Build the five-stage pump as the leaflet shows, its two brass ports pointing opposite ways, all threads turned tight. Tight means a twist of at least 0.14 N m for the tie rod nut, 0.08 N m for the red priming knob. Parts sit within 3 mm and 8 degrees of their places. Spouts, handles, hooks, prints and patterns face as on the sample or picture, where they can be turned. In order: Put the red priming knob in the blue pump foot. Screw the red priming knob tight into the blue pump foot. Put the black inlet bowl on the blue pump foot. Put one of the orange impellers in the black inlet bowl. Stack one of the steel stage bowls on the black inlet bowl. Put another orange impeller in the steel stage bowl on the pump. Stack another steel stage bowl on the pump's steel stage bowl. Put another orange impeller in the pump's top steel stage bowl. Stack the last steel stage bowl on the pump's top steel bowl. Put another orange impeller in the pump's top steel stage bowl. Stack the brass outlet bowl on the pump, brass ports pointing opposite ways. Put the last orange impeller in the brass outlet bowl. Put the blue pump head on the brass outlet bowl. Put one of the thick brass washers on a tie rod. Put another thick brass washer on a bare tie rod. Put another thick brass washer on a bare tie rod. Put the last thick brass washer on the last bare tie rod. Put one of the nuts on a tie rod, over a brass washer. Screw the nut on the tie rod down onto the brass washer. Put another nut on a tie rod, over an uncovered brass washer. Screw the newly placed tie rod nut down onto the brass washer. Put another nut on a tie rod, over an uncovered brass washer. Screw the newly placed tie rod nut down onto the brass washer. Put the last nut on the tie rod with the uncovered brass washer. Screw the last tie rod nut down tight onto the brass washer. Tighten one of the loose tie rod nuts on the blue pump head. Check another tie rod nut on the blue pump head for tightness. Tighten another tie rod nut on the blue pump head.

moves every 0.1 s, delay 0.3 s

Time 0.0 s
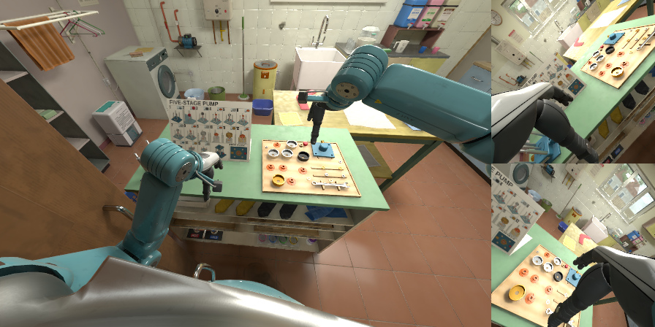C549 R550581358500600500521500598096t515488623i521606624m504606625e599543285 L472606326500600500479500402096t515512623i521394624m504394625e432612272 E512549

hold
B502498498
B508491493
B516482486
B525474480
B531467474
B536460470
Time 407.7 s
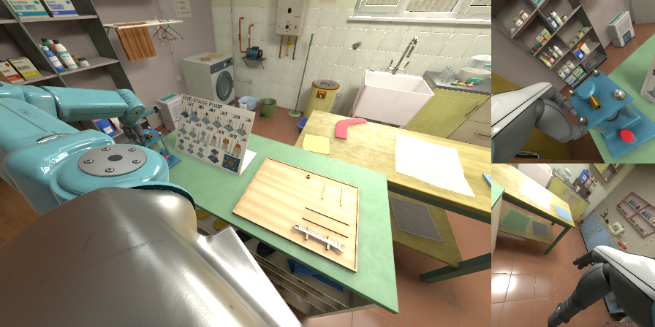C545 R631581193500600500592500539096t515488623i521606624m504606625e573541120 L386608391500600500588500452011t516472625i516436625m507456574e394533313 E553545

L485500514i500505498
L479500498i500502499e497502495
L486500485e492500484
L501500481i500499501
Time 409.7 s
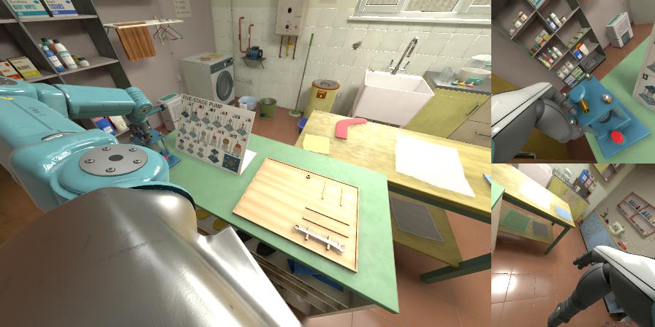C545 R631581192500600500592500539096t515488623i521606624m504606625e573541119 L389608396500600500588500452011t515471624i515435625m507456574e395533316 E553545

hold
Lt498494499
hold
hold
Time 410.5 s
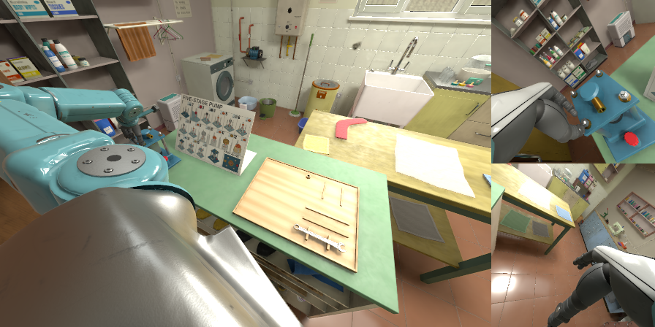C545 R631581193500600500592500539096t515488623i521606624m504606625e573541120 L383608392500600500588500452010t514471624i515435625m507456574e393534312 E553545

L514500514t501502500
L499501520
L485501515i501505499
L479499498i500502500
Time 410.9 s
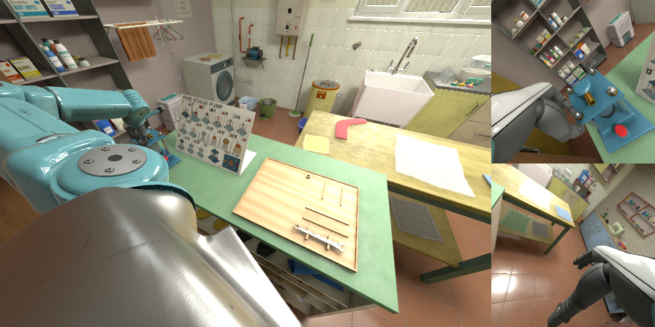C545 R631581193500600500592500539096t515488623i521606624m504606625e573541120 L390608392500600500588500453010t515469624i514431626m507456574e394533313 E553545

L486499484
L501500481
L515500486t496496499
L520500501t498498500
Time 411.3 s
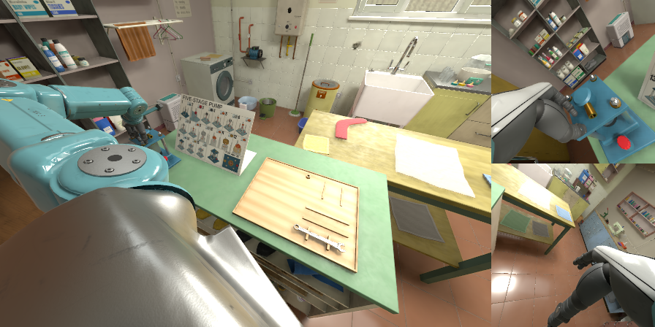C545 R631581192500600500592500539096t515488623i521606624m504606625e573541119 L385608395501600500588499452012t519473625i515435625m507456574e395534315 E553545

L514500514
L500500519i501503499
L485500514i501505499
L479500499
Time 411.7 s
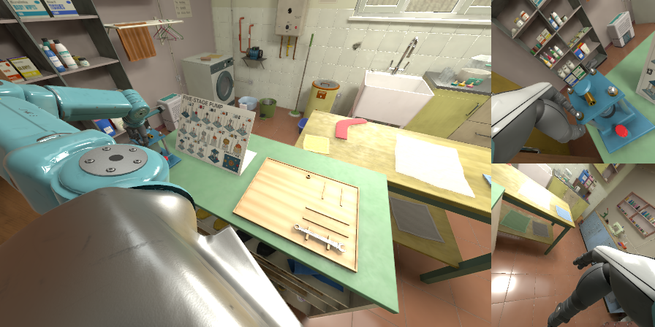C545 R631581193500600500592500539096t515488623i521606624m504606625e573541120 L390608392500600500588500453012t515471624i514431626m507456574e394532313 E553545

L486500485i499500500e492499484
L501500481t499499499i500499500
L514500485t497496499
L520500501
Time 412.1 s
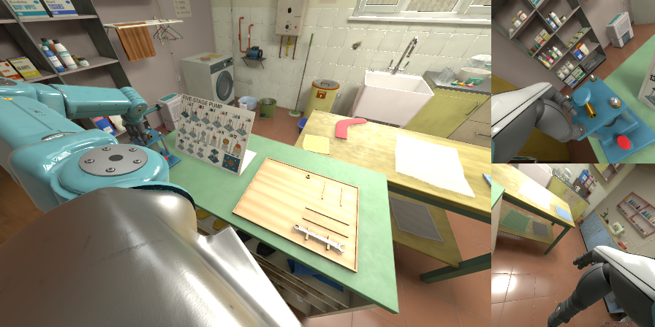C545 R631581192500600500592500539096t515488623i521606624m504606625e573541119 L385608395501600500588499452012t518474625i515436625m507456574e395533316 E553545

L515500515t500499500
L500501520i500503500
L484501514i500506499
L479500498i500502500
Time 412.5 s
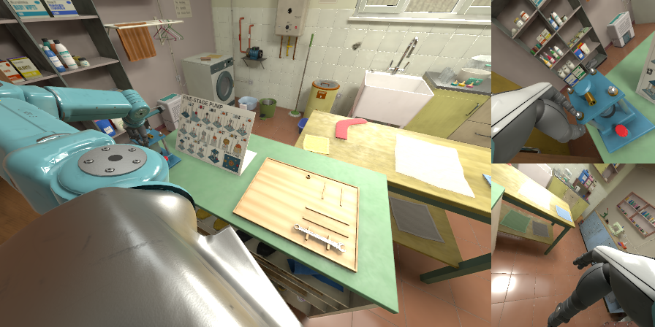C545 R631581193500600500592500539096t515488623i521606624m504606625e573541120 L390608392500600500588500453012t515471624i515431626m507456574e394533313 E553545

L486499485
L501499481
L515500485t496496499
L520501501
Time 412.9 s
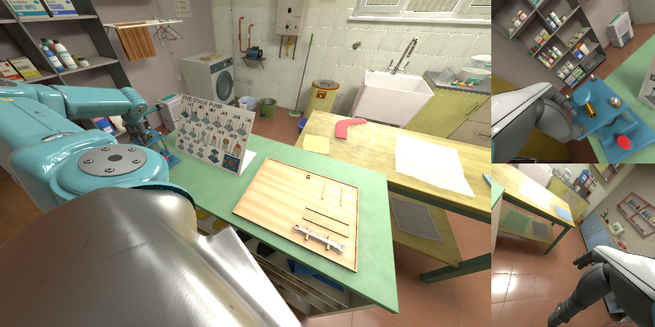C545 R631581192500600500592500539096t515488623i521606624m504606625e573541119 L385608395501600500588499452012t518474625i515436625m507456574e395534316 E553545

L514500515
L500500520t501500500
L485500514t501500500i501505499
L479500498i500502499e496503493
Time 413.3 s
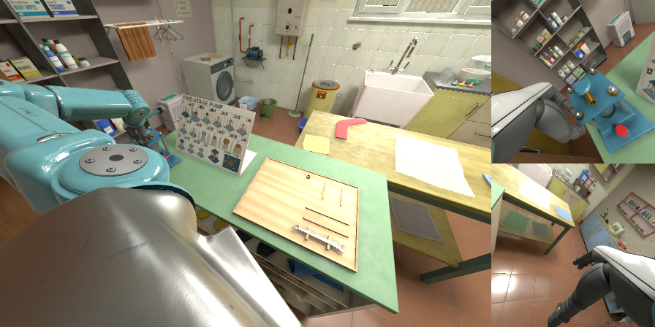C545 R631581193500600500592500539096t515488623i521606624m504606625e573541120 L390608392500600500588500453012t515471624i514432626m507456574e394532313 E553545

L486500485
L502500481t498499500i500499500
L515500486t495497499
L520500502
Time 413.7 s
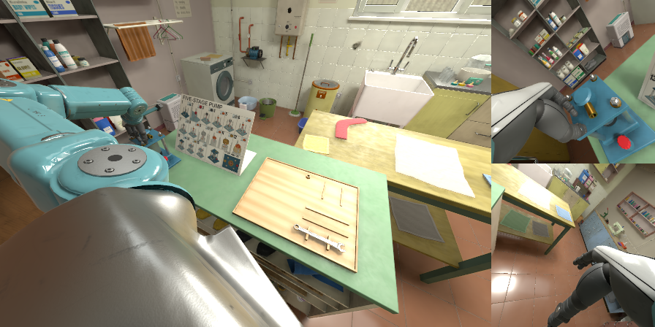C545 R631581192500600500592500539096t515488623i521606624m504606625e573541119 L385608395501600500588499452012t519473625i515436625m507456574e395534315 E553545

L514500515t500499500
L499501519
L484500513i500505499
L479499498i500502500
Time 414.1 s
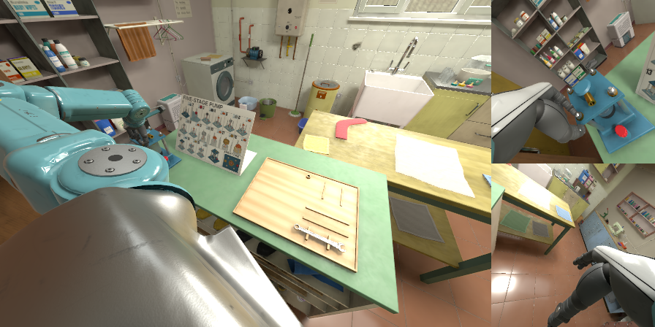C545 R631581193500600500592500539096t515488623i521606624m504606625e573541120 L390608392500600500588500452012t514471624i515431626m507456574e394533313 E553545

L486500486i500501500
L499500488
L509500495t495496499
L511500501
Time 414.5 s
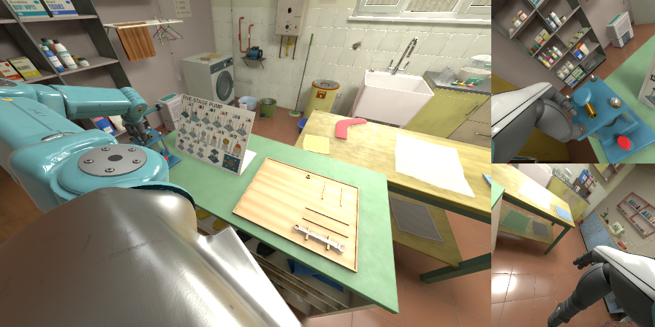C545 R631582192500600500592500539096t515488623i521606624m504606625e573541119 L385608395501600500588499452012t519473625i515435625m507456574e395534316 E553545

Lt499499500
hold
hold
hold
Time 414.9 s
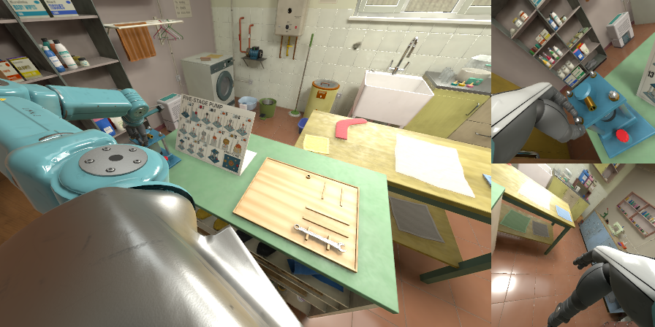C545 R631581192500600500592500539096t515488623i521606624m504606625e573541119 L388608393500600500588500452010t515471624i515435625m507456574e394533314 E553545

hold
L503500494
L505500489
L508500499
L509500513
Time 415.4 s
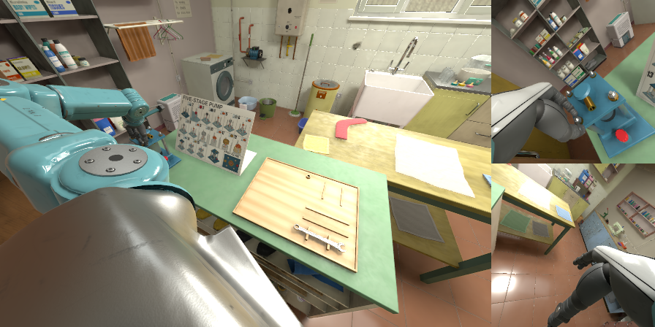C545 R631582193500600500592500539096t515488623i521606624m504606625e573541120 L388608393500600500588500452010t515471625i515435625m507456574e395533314 E553545

L499500519i500504499
L486501514i501506499
L480500498i500502500e496503493
L486500485i500500501
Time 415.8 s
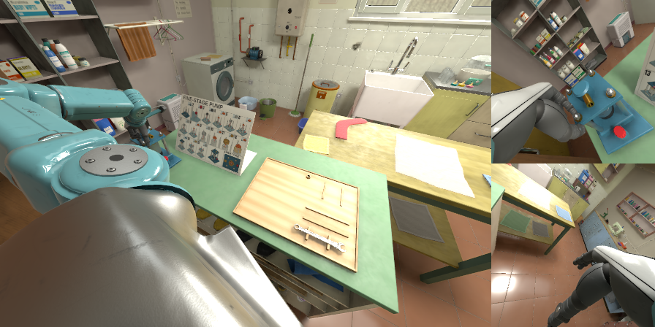C545 R631581193500600500592500539096t515488623i521606624m504606625e573541120 L390608393500600500588500453012t515471625i515431626m507456574e395533315 E553545

L501500481i500499500
L514500486
L520500502t499498499
L514500515
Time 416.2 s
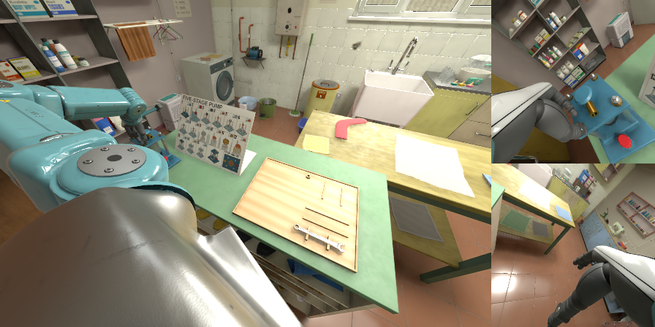C545 R631582192500600500592500539096t515488623i521606624m504606625e573541119 L385608394501600500588499452013t518474625i515436626m507456574e394534314 E553545

L500500519
L485500513i500505499
L480500498i500502500
L486500485
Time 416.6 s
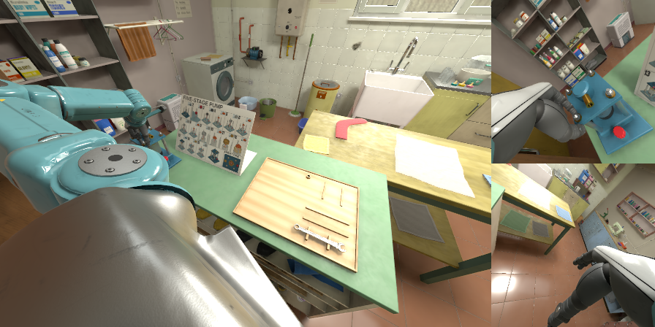C545 R631581193500600500592500539096t515488623i521606624m504606625e573541120 L391608393500600500588500452012t515471624i515431626m507456574e395533315 E553545

L501500481i500499500
L514500485
L519500501
L514500515
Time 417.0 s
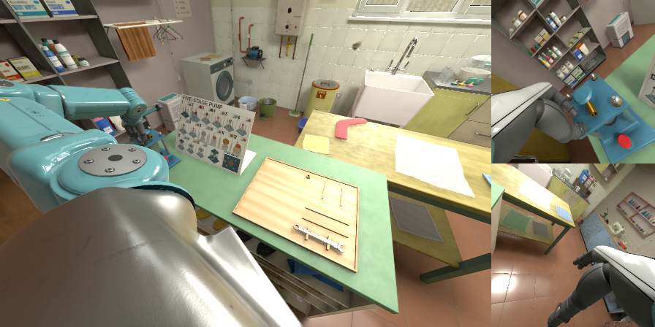C545 R631582192500600500592500539096t515488623i521606624m504606625e573541119 L385608394501600500588499452013t518474625i515436625m507456574e394533314 E553545

L500500520i500503500
L485500514i500505499
L480500498i500502500
L486500485e492499484
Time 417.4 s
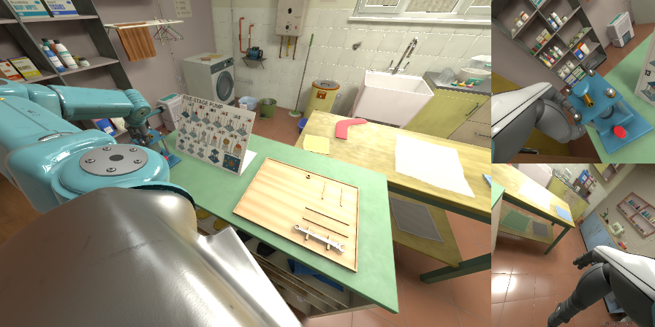C545 R631582193500600500592500539096t515488623i521606624m504606625e573541120 L390608393500600500588500452012t515471624i515431626m507456574e395533315 E553545

L501500481
L514500485
L519500501
L514500515
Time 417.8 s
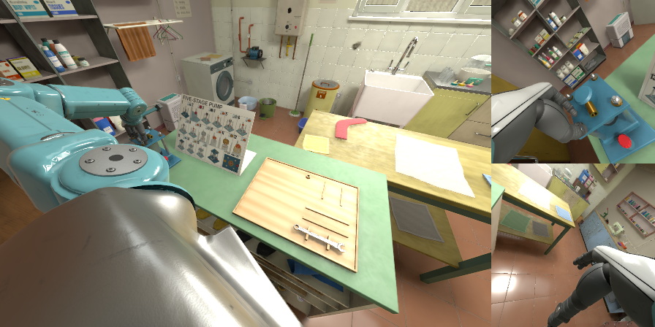C545 R631582192500600500592500539096t515488623i521606624m504606625e573541119 L385608394501600500588499452013t518474625i515435625m507456574e394533314 E553545

L500501520
L485500513i501505499
L480499498i500502499
L486500485
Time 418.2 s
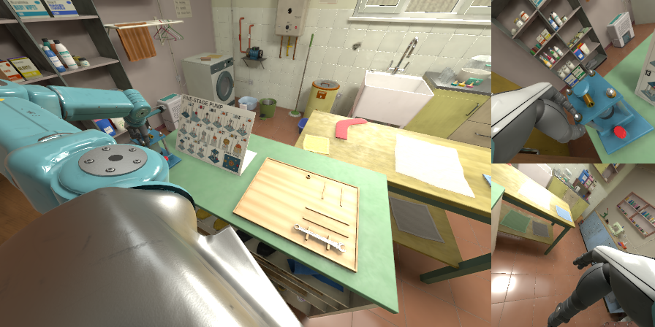C545 R631582193500600500592500539096t515488623i521606624m504606625e573541120 L390608393500600500588500452012t515471624i514431626m507456574e395533315 E553545

L501500481i500499500
L514500486
L520500501t499498500
L514500515
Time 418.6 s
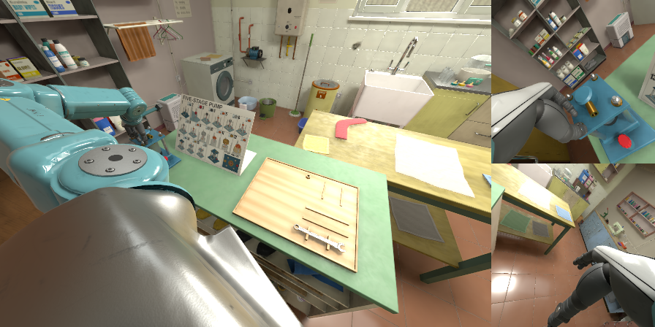C545 R631582193500600500592500539096t515488623i521606624m504606625e573541120 L385608394501600500588499452013t518474625i515436625m507456574e394533314 E553545

L500501520i500503500
L485501514i500505499
L480500498i500502500e496504493
L486499485e492499484
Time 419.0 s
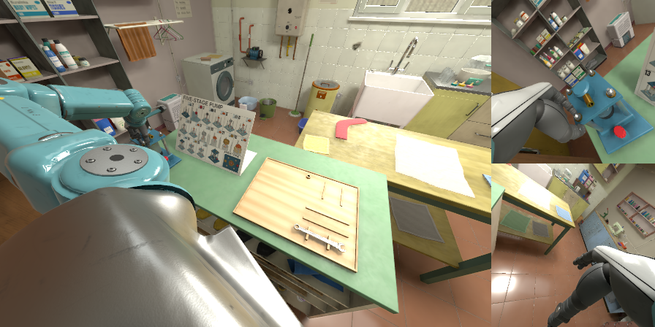C545 R631582193500600500592500539096t515488623i521606624m504606625e573541120 L390608393500600500588500452012t515471624i515431626m507456574e395533315 E553545

L501500481t498499500
L514500485t496497499
L519500501
L514500515
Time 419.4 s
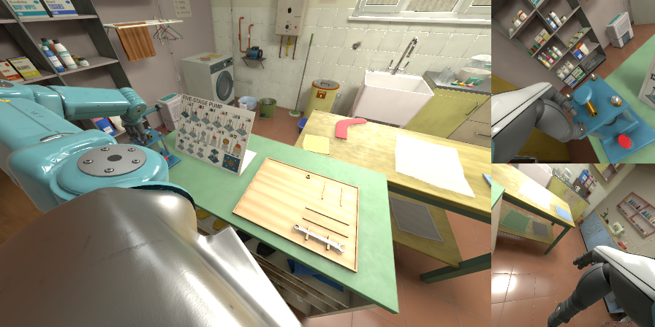C545 R631581192500600500592500539096t515488623i521606624m504606625e573541119 L385608394501600500588499452013t518474625i515435625m507456574e394534314 E553545

L500500519
L485500513t501500500
L480500498
L485500486
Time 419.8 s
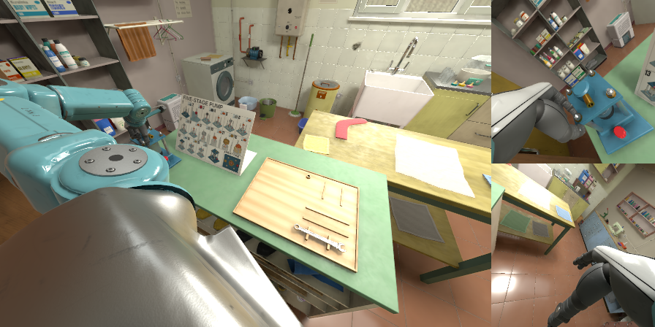C545 R631581193500600500592500539096t515488623i521606624m504606625e573541120 L390608393500600500588500453012t515471624i514432626m507456574e395533315 E553545

L490500486t498499500
hold
Lt497496499
Lt498496499
